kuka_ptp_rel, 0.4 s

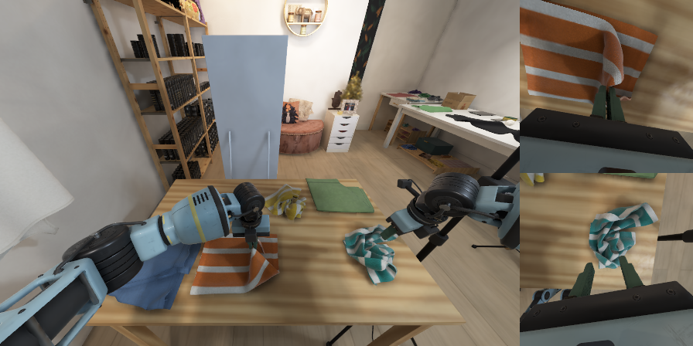R joints 128 75 -122 114 -101 67 28, 453 -418 480, 26 -3 -97, 21 -97 9, 46. L joints 84 9 -79 77 -112 91 63, 495 1 389, -1 -3 -100, -5 -100 3, 4. Torso joints 480. Base. Head -3 34. Camera 149 -5 920, 82 -4 -57, -5 -100 0

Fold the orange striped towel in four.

R: PTP_REL {A1 -0.02, A2 0.00, A3 -0.01, A4 -0.06, A5 0.03, A6 -0.04, A7 -0.06}
L: PTP_REL {A1 -0.64, A2 -8.73, A3 -3.46, A4 -10.55, A5 -2.78, A6 -0.92, A7 -0.23}
L: GRIP(0.0)
